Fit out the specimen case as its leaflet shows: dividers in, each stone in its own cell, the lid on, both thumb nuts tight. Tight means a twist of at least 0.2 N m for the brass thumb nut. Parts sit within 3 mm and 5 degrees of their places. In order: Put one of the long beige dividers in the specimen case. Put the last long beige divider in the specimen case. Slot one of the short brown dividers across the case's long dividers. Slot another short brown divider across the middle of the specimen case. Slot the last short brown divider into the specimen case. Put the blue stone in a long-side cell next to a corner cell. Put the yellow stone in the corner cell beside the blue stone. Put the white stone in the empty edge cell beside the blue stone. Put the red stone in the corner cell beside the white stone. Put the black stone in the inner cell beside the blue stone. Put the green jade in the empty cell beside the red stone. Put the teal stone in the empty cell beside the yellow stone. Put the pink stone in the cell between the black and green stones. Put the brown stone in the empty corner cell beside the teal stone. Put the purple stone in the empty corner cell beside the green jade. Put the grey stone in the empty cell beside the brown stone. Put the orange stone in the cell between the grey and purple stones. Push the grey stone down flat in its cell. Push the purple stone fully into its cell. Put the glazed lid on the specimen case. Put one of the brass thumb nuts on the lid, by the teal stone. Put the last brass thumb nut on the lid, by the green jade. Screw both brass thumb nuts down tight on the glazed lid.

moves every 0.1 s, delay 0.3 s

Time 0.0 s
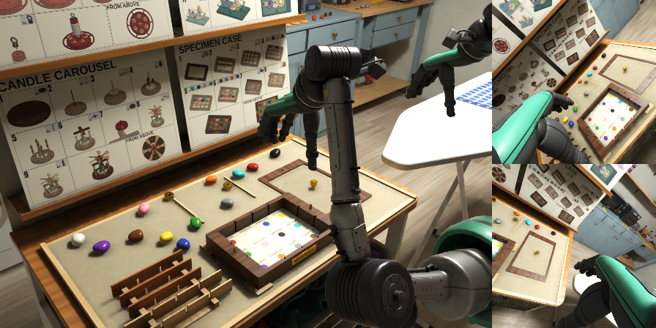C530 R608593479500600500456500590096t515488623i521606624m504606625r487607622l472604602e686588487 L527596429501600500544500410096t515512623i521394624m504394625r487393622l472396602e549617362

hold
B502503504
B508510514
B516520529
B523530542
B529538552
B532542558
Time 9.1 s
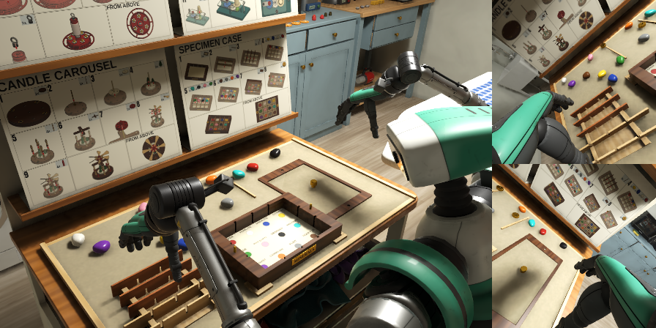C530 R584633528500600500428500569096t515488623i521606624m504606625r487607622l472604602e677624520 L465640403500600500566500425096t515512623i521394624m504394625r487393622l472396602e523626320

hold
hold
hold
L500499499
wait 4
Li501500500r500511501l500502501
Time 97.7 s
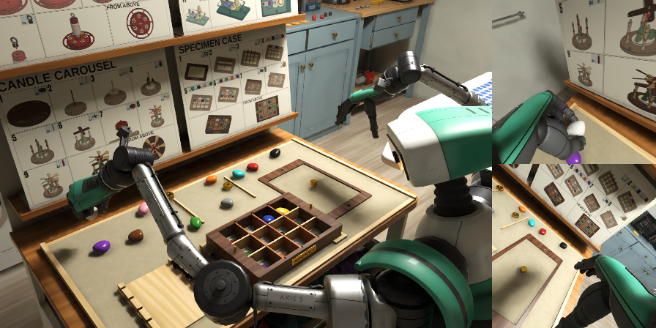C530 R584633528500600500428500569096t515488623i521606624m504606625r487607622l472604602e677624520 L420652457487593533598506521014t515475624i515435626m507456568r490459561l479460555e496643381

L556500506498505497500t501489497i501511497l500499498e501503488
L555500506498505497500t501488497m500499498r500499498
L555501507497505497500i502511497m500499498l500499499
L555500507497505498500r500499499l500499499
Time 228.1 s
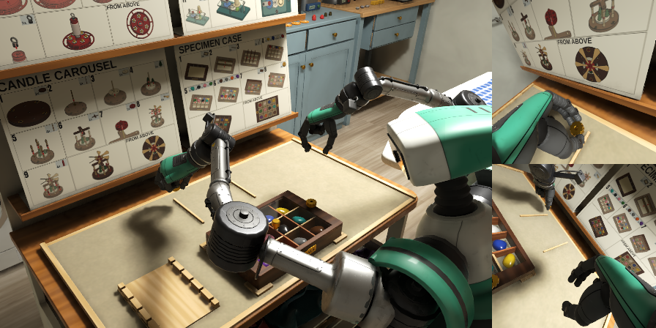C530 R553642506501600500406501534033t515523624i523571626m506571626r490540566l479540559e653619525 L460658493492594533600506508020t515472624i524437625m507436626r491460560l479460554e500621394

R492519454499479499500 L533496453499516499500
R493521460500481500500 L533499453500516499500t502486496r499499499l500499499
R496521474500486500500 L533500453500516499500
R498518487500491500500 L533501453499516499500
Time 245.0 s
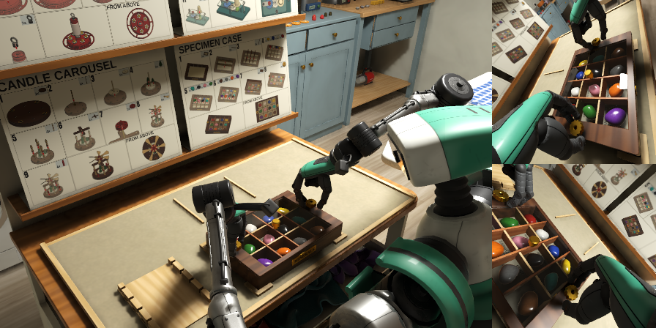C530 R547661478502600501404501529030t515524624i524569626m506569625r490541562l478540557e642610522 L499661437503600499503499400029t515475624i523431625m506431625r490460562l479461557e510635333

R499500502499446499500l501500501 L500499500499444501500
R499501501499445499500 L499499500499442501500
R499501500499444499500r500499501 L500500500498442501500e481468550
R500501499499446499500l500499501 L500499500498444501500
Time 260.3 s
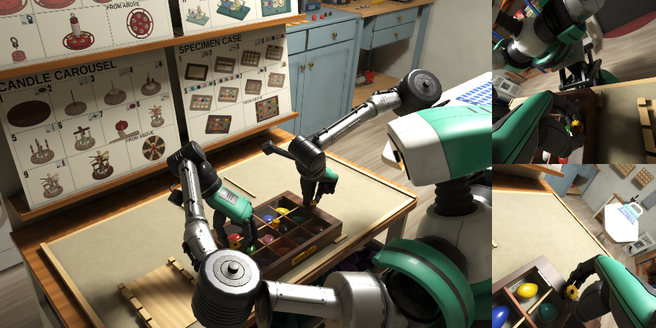C530 R547660479500600501554499584020t515529624i524564625m506565625r490542558l479541552e605595496 L499661437502600500404502526019t516470624i524437625m506435624r490457556l478458551e498624369

hold
Rl500500499
hold
L500500500
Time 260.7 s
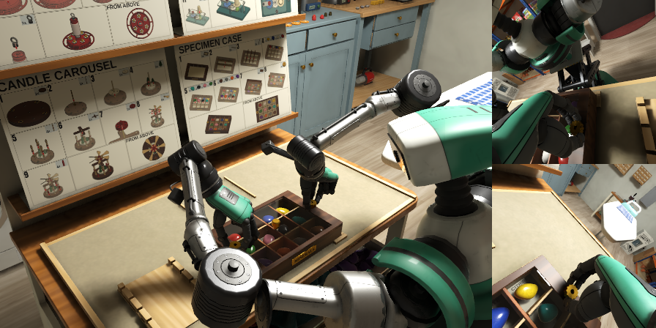C530 R547661479500600501554499584019t515530624i524564625m506564625r490543556l478542551e605595496 L499661437502600500404502527019t515470624i524437625m506435625r490457556l478458551e498624369

hold
hold
Lt500485495
hold
R501500500499498499500t502508498i500496499m500497499 L501499501500498500500t500492498i499503499m500504498
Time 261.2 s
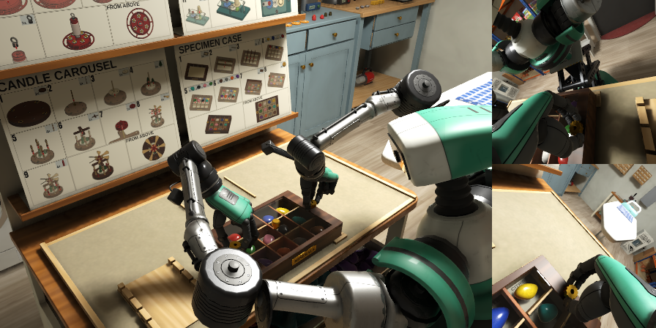C530 R547661479500600501554499584019t515530624i524564625m506564625r490543556l478542551e605595496 L499661437502600500404502527019t515470624i524437625m506435625r490457556l478458551e498624369

R501500500499493499500t500501500i500499500m500499500 L502499502500493500500t500499500i500501500m500501500
R500500500499482499500t500499500i500501500m500501500 L502499502500483500500t500501500i500499500m500499500
R500500500500469500500t500499500i500502500m500502500 L502499502500468500500t500501500i500498500m500498500
R501500499500457500500t500498500i500503500m500503500e522497516 L501499501500456500500t500501500i500498500m500497500e507504465
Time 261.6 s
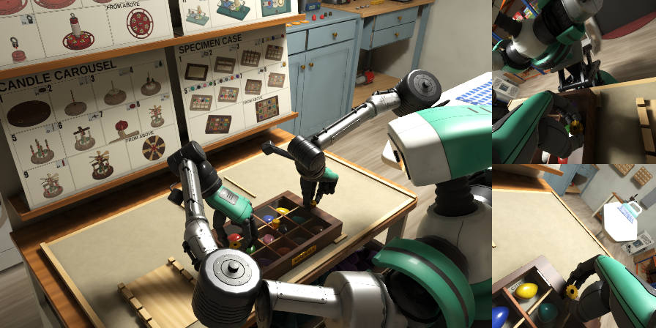C530 R548661479501600501550499586020t516529624i524564625m506564625r490543556l478542551e606595497 L499661437502600500403502522021t515471624i524436625m506434625r490457556l478458551e498624369

R501499499500449500500t500498500i500503500m500503500 L501499499500448500500t500502500i500497500m500497500
R501498499500445500500t499498500m500502500e537504528 L501499499500444500500m500499500
R501499499500444500500 L501500500500443500500i500499500
R501499500500444500500i500501500r500499502l500499501e543517532 L500500500500443500500t500501500r500501502l500501501
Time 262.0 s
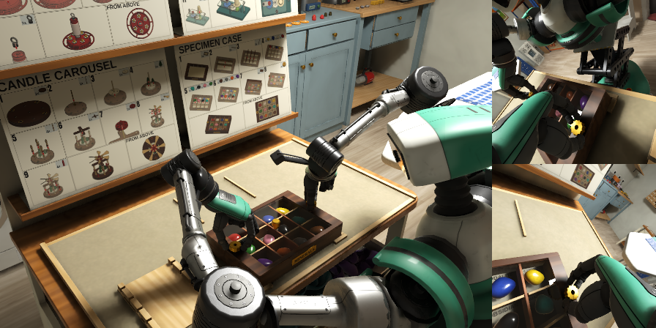C530 R547661479501600500497500600026t516526624i524567625m506567625r490543556l478542551e614594503 L499661437502600500406501467026t514474624i524434625m506432625r490457556l478458551e500626356

R501499500500444500500i500501500m500501500r500498506l501498505 L500499500500443500500r500500503l500500502
R501499500500444500500i500501500r500499505l500499504e545529531 L501499499500442500500i500499500m500499500r500500503l500500503
R502500501500444500500i500501500r500499503l500499503 L501499500500442501500r500500504l500500503
R501499501499445501500r500500502l500500502 L500499500500443501500r500502506l501502505
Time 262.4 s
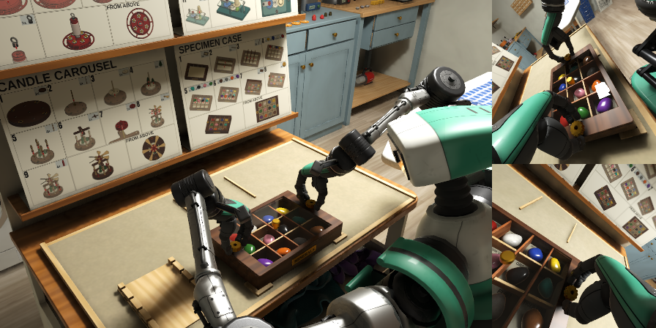C530 R547660479502600501426501567028t515525624i524568625m506568625r490542558l478541552e632601515 L499661437502600499459500409028t515475624i524432625m506432625r490457557l478459552e506632339

R500500501499447501500r500500502e522531515 L500499500500446501500i500499500r500503504l501501503
R499500502499448500500r500500502 L500500500499447501500r500502503e496491508
R499500502499447500500r500500502l500500502e494538511 L499499500499445501500r500500502l500500502
R499500501499446500500r500500502 L499499500499443501500r500500502
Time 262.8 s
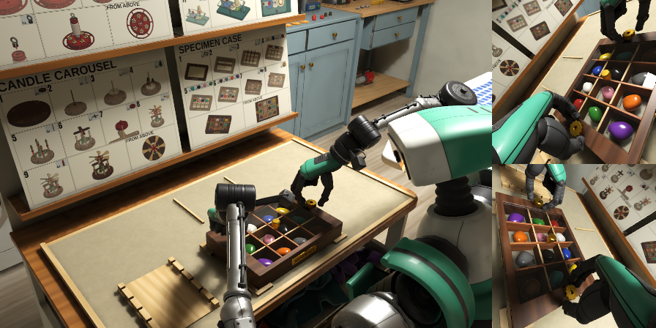C530 R548660478501600501400501504029t515525624i524569625m506569625r490541562l478540556e643611523 L499661437503600500529499404029t515475624i524432625m506431625r490458563l478460556e510634333

R500502501499444499500 L499500500499442501500e483467542
R500500500499444499500r500500502l501500501 L500499500498443501500l500501501
R500500499499446499500r500499501e458513493 L499498500498445501500
R500500499499454499500r500499501 L500499500498453501500
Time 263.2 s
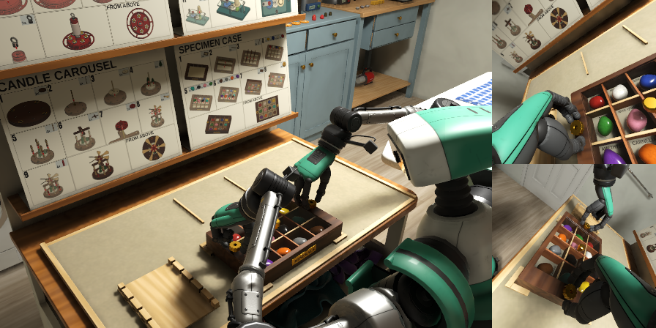C530 R548661479501600502432502427029t515525624i524569625m506569625r490541565l478540558e638627527 L500661437504600501592497461029t514475624i524431625m506431625r490460566l478460559e505625344

R500499499499473499500l500499501 L500499500498472501500l501500500
R500500498499490499500
hold
R501499499
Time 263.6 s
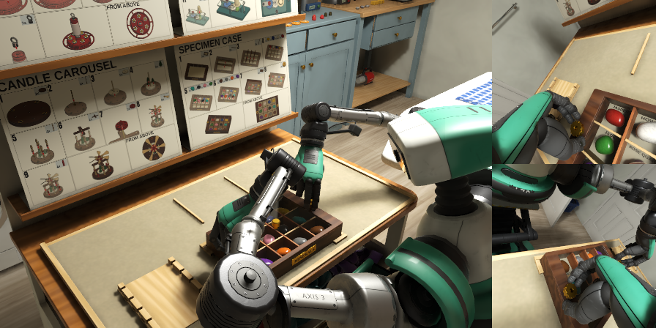C530 R547661479500600501486501401029t515525624i524569625m506569625r490540566l479540559e627630525 L499661437502600501598497521029t514475624i524431625m506431625r490460566l478461559e502617358

R501499500500502499500t500504500i500496500m500497500 L500500499500501500500t501496500i500503500m500503500
R501499500500504499500t500505500i500495500m500496500 L500500499500504500500t501495500i500504500m500504500
R501499499500508500500i500495500m500496500 L500499499500508500500i500504500m500504500
R501499499500513500500i500499500m500499500 L500499499500514501500t500499500i499500500m499500500
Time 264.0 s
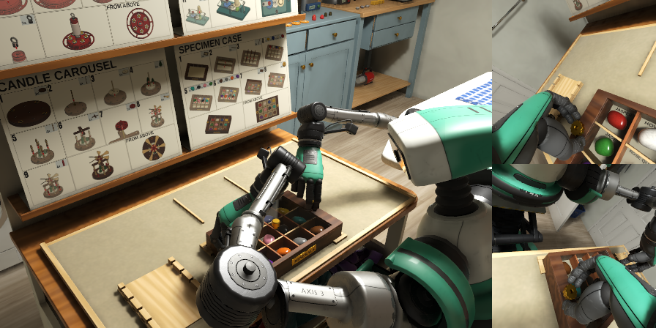C530 R548661479501600500489500401029t515525624i524569625m506569625r490540566l479539559e624631525 L499661437502600500597498524029t515475624i524431625m506431625r490460566l479461559e501616361

R501499499500521500500t501514496i499494498m500495498r500500498l500501498e519494505 L500499499500521500500t501489497i499503499m500503499r500500499l500500499
R500500500500533500500t503525491i498490496m500490496r500500497l501500497 L500499499500533500500t501481494i499507498m500507497r500500497l500500497
R500499500500543501500t503523492l501501497 L500500499501544500500t502474490i499511496m500511495e511523458
R500498499500550501500i498490497m499490496r500500497l501501497 L500500499501552500500r500500497
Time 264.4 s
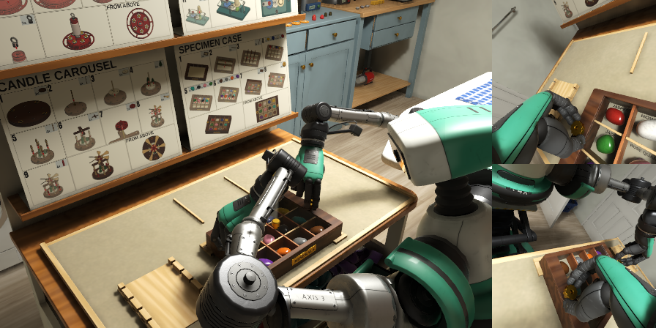C530 R548661478501600500470501405021t515529624i524565625m506566625r490540566l478539559e629630526 L499661437502600500600498505023t516472625i523434625m506434625r490460566l479461559e502618356

R500498498500553501500t503520493r500500497e530478499 L500499499501555500500t501475491i498511497m499511496r500500497l501499498
R500498499499553500500t503519494l500500498 L500499499501555500500l501499498
R500498499499553500500t503518494i499491498m500492497r500500497l500500498 L500499500501555499500i498512497r500500497l501499498
R499499499500554500500l500500498e497469490 L499500500501555499500t501478492m500510496r500499497l500500498
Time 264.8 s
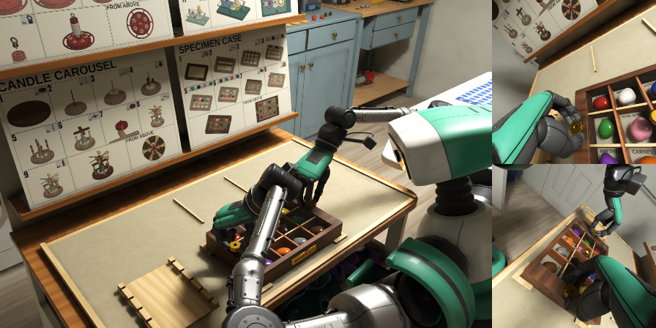C530 R548661478501600501417502445018t514531624i524564625m506565624r490540562l479540555e642624527 L500661437502600499580498440018t516469624i524436624m506436624r490460562l479460556e506629339

R499499499500555501500t503516495i499492498m500493498r500501497l500501498 L500500500502556499500t500481493i499510497m500509497l500500498
R499499499500555500500t503515496i499493498m500494498l500501498 L500500500502557499500t500483494i499508497m501507497r500499497l500500498e496497507
R499499499500556500500t503513496i498494498 L500500500501557499500t500485495i499507498m501506498l500499498
R500499499500556500500t503512496i499495498m500495498r499501498l500501499e458468473 L500500500501556499500t500486496i499506498r500499498
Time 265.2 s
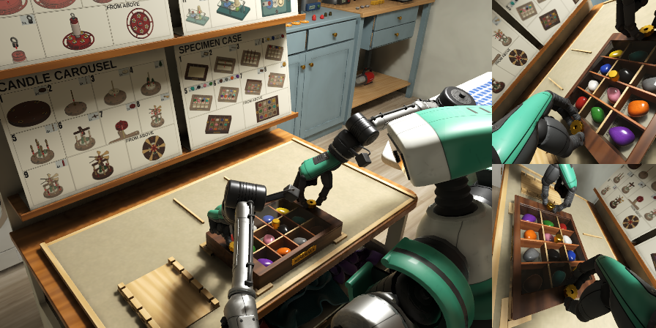C530 R548661478501600500402501518018t514531624i524564625m506565625r491540559l479540553e642612523 L499661437502600499514498401018t516469624i523436625m505436624r490459559l479459553e510635333

R500500499500556499500t503511497 L501500500501556499500m500506498e482486534
R500500500500556499500i499495499r499501499 L501499500501557499500r499498499
R500500500500556499500t503513496i499494498m500494498r500502499 L501499500501557500500t501484495e482485543
R501500500500556498500t504516495i498493498m500493497 L501499500501557500500
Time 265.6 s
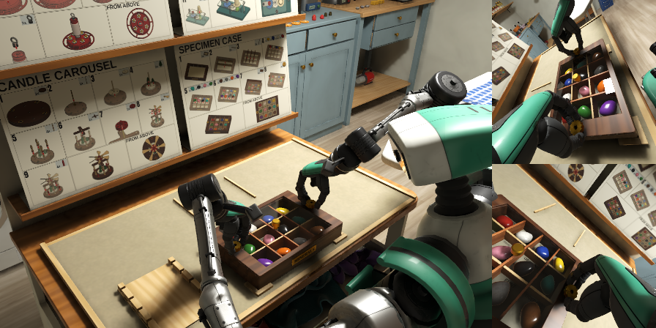C530 R548661478500600499444501583019t514530624i524564625m506565625r490542556l478542551e626600513 L499661437502600499439501421019t515470624i523436625m506436624r490458556l478458551e504630343

R501500500500555498500m500493498e464499472 L501499501500555500500e488489546
R501500499500550498500e473496473 L501499500500550500500t501483495m500507498
R501500499500541499500e482493475 L501498500500541500500
R501500499500524499500 L501498500499525500500
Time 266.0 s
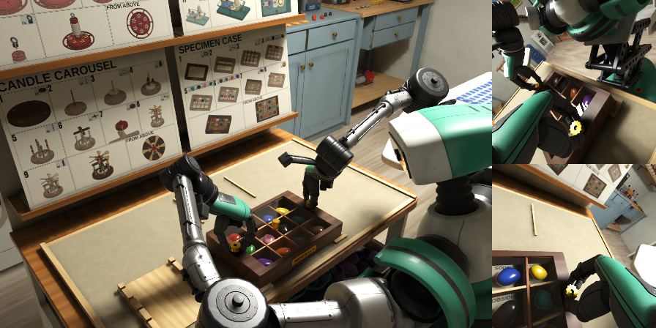C530 R547661479500600500519500598019t515530624i523564625m506565624r490543556l478542551e610597502 L499661437502600500401502488019t516470624i523436624m506436624r490457556l478458551e499625361

Lm500506497
hold
Lt500484495
R501500499499499500500t501510497i500495499m500496498 L502499499500498501500t500489497i500504499m500504499
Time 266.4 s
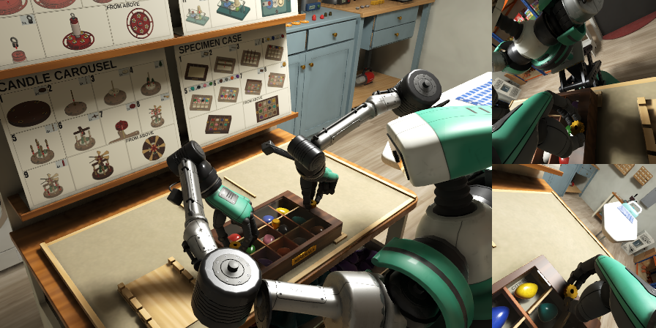C530 R547660478501600501554499584019t515530624i523564625m506565625r490543556l478542551e605595496 L499661437503600500404503527019t516470624i523436625m506436625r490457556l478458551e497624370

R501500499499494500500t500503500i500498500m500499500 L502499499500494501500t500497499i500501500m500501500
R501500499500486500500t500499500i500501500m500501500 L501499499500486501500t500501500i500499500m500499500
R501500500500473500500t500498500m500501500 L501499499499472501500t500501500i500498500m500498500e503501478
R501500499500460500500i499502500m500502500 L501499499499459501500t500501500i500497500m500498500
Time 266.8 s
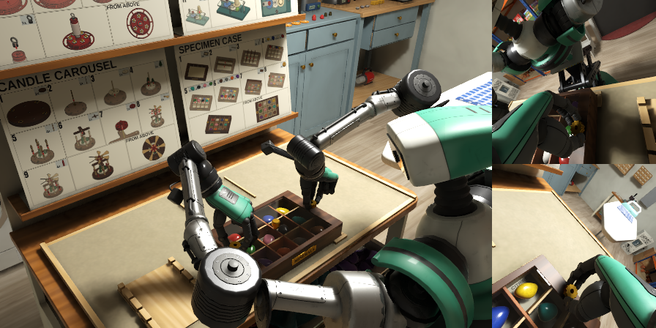C530 R547660478501600500551500586020t516530624i524565625m506565625r490543556l478542551e606595496 L499661437503600500403503524020t516471624i524436625m506436625r490457556l478458551e498624369

R501499499500451500500t499498500i500502500m500502500e529497521 L501499499499450500500t501501500i500497500m500497500
R501498499500446501500i500502500m500502500 L501500499500444500500i500499500
R501498500500445501500e540507530 L500500499500442501500
R501499500500444501500t500498500r500499501l500500501 L500500500500442501500
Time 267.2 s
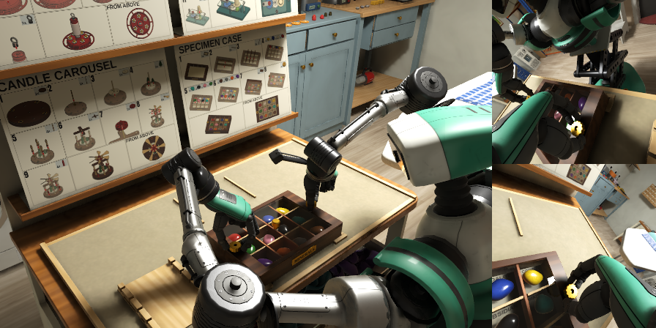C530 R548661478501600500502500600024t516528624i523567625m506567625r490543556l478542551e613594502 L499661437502600499404502473026t516474624i524433625m506434625r490457556l478458551e499626358

R501499501500444500500r500498504l500498502e544522532 L500499500500442501500t500501500m500499500r500502502l500501502
R501499501500444500500 L500499500500442501500t499501500i500499501r500501504l501503503
R500498501500444501500r500499504l501499503e540532526 L500499500500442501500i500498501r501503504l501502505
R500499501500445501500t500499500m500501500r500499504l501499504 L500499500500442501500t499501500r500501506l500501503
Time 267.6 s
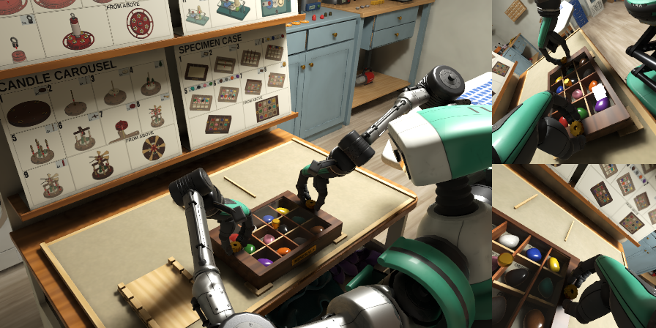C530 R548661478502600500430501571027t515526624i524568625m506568625r490542557l478541552e631600514 L499661437502600499453500411027t516474624i524433625m506432625r490457556l478459551e506631339

R500499501500447501500r500499505 L500499500500444501500r500501503l500500502
R500500502499449500500i500501500l500499504 L500498500500446501500r500500502l500500502
R499500502499448500500l500500502e499536512 L500499500500445501500r500500502e492485515
R499500502499446500500r500500502l500500502 L500499500500444502500m500499501l501500502
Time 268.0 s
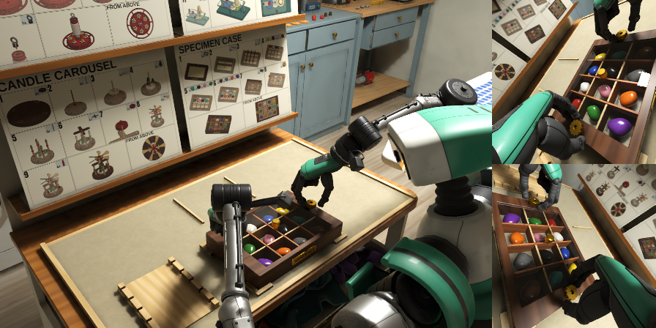C530 R548660478502600502400502500029t515525624i524568625m506569625r490540563l479539556e644613523 L499661437503600499532498405029t515475624i524431626m506431625r490460562l478461556e510634333

R500500502499445499500 L499498501499443502500r500500502
R500500501499444499500 L499498501499443501500r500500502l500500502e483465548
R499501499498445499500 L499498500499444501500
R499500499498450499500e458510491 L499498500499448502500l500500501
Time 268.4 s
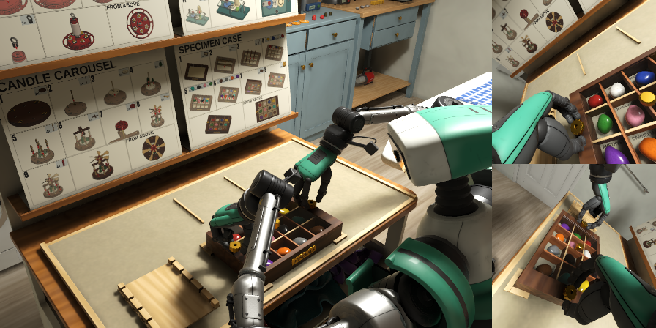C530 R548660479501600502428502431030t515525624i524569625m506569625r490540566l478539559e640626527 L500661437503600500589497455030t515475624i524431626m506430625r490460564l479461558e505626342

R500500499499467499500 L500499500498466501500
R501499499500486499500 L501499500499486501500
hold
hold
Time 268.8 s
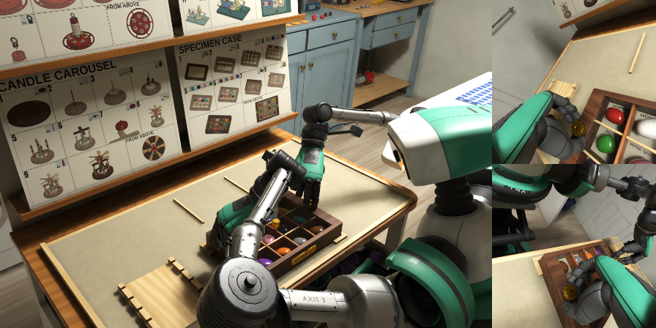C530 R547660479500600500483500401030t515525624i524569625m506569625r490540566l478539559e628630525 L499661437502600501598498518030t515475624i524431626m506430626r490460566l478461559e502617357

R500500500500503500500t500502500i500498500m500499500 L500499500499503500500t500498500i500503500m500503500
R500500500500507500500t500504500i500495500m500496500 L499500500499507500500t500495500i500505500m500506500
R500499500500513500500t500504500 L500500499500513500500
R500499499500519500500t500504500i500496500m500496500 L501500499501519500500t500495499i500503499m500503499
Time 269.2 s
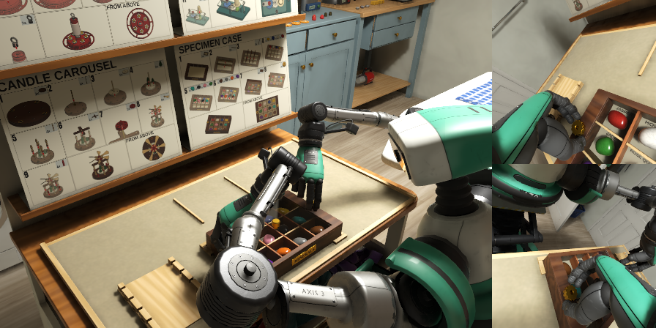C530 R548661478501600500487500401029t515525624i524569625m506569625r490540566l478539559e625630525 L499661437502600500597498523029t515475624i524432626m506431626r490460566l478461559e501616361

R500499500500530500500t500507498i500497499m500498499e526493506 L500500499501531500500t501488496i499506498m500505497r500500498l501500498
R501499500500541500500t502517495i499492497m500493497r500500497l501500498 L500500500500542500500t501483494i499509497m500507496r500500497
R501499499500549500500t503523492i498489496m500491496 L500499499501550500500t501482494l501500497
R501498499500553501500t504523492i498488496m500490496r500500497l501501497e533479500 L500499499501554500500t501478493i499511497m499509497r500500497
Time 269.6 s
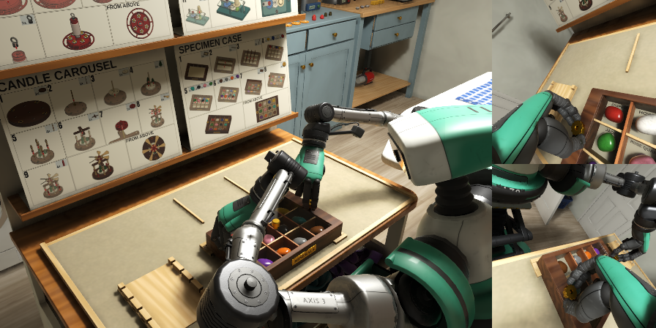C530 R548661478501600501460501408022t514528624i524565625m506565625r490540566l478539559e631629526 L499661437502600500600498494021t516472624i524435625m506436625r490460566l479461559e502620353

R500498499500554501500t505524491i498488496m500490496r500500497 L500499499501555499500t501477492i498512496m499510496r500500497l501500497
R500498498499553501500t505524491r500500497l500500498 L500499500501555499500
R500498498499552501500t505522492r500500497l500500498e501472491 L500500500502554499500t501479493m500510496r500500497l500500498
R500498498500552500500t505520493i498490497m499492497r500500497l500500498 L500499500502554499500t501482494i498511497m500508497l500500498
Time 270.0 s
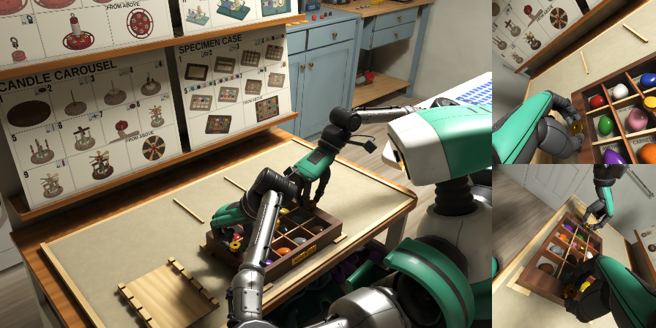C530 R548661479502600501414502450018t514531623i524564625m506564624r490540563l479540556e641624527 L499661437502600499576498436019t516470624i524436625m506436624r490460562l479461556e506628340

R500499498500554500500t505518494i498491497l500501498 L500499500502555499500t502484495i499509497r500499497l500500498e498499504
R499499498500555500500t505517495i498492498r500501497l500501498 L500499500502556500500t502485496i499508498m500507498l500499498
R499499499501555500500t505516495m500493498l500501498e459467474 L501499500502556500500t501486496m501506498e487486522
R499499499501556499500l500501498 L501500500501556500500t501487496i499507498m501505498r499499499
